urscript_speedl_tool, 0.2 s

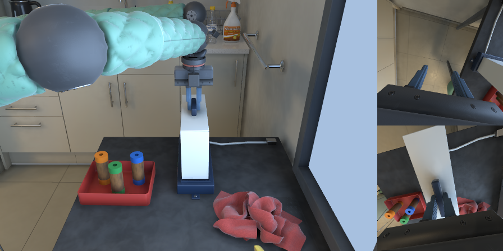R 17 418 886, 2 100 -2, 100 -2 0, 16. L 22 415 1229, 0 100 0, 0 0 -100, 60. Camera 1416, 0 48 88, 100 0 0

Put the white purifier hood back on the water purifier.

speedl(in_tool([-0.020, 0.017, 0.015, 0.03, 0.06, 0.01]), a=5) # right
rq_move(253) # right
speedl(in_tool([0.000, 0.000, 0.000, 0.00, 0.00, 0.00]), a=5) # left
rq_move(117) # left
